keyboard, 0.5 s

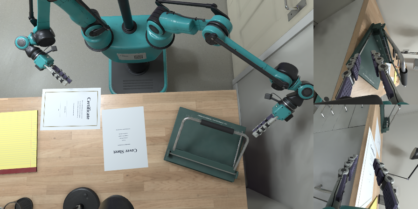R -462 1145 324, 70 31 -64, 1 -90 -43, 44. L 446 1070 66, -57 55 -61, -37 -84 -40, 30. Camera 2076, -1 98 17, 100 1 0

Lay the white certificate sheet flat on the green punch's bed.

R> d17 f8 s30 k6 L> d1
